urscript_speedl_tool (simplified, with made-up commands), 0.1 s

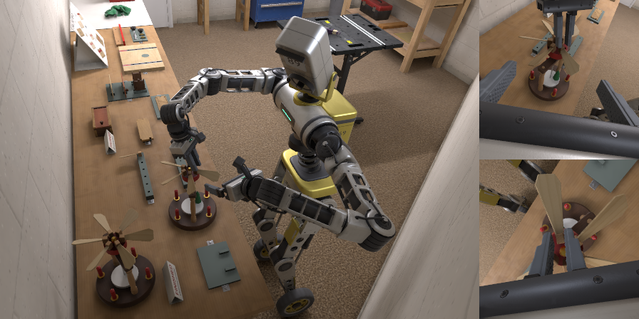R -106 841 899, 32 95 -7, -36 5 -93, 16. L -5 764 763, -56 47 68, 77 0 63, 110. Base. Camera 1101, 3 67 74, 100 -5 0

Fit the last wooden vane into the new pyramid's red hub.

right: speedl(in_tool([-0.054, -0.042, -0.119, -0.05, -0.13, 0.48]), a=5)
right: rq_move(218)
left: speedl(in_tool([0.000, 0.000, 0.000, 0.00, 0.00, 0.00]), a=5)
left: rq_move(0)
set_base([0.000, 0.000, 0.00])
